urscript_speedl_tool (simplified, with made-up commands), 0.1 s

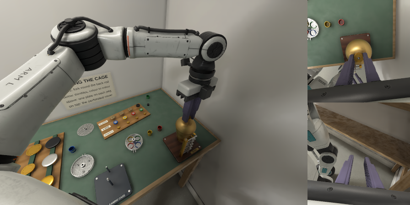R 212 658 19, -78 46 44, 49 0 87, 30. L 140 326 302, 0 100 0, 87 0 50, 24. Base. Camera 1361, 0 64 77, 100 0 0

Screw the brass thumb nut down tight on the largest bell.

right: speedl(in_tool([0.000, 0.000, 0.000, 0.00, 0.00, 0.00]), a=5)
right: rq_move(195)
left: speedl(in_tool([0.000, 0.000, 0.000, -0.01, 0.03, 2.08]), a=5)
left: rq_move(254)
set_base([0.000, 0.000, 0.00])
